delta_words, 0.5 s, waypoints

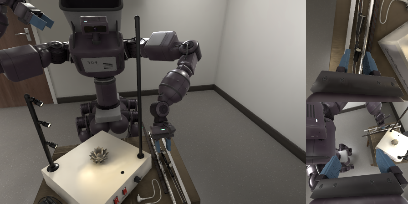R -471 61 859, 77 63 13, 18 -2 -98, 94. L 42 549 607, 9 88 -46, -98 -1 -21, 36. Camera 599, 0 46 89, 100 0 0

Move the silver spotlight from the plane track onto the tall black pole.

R right 0 L left 6 up 36 away 24 tipnear 1 cw 9 tipleft 1
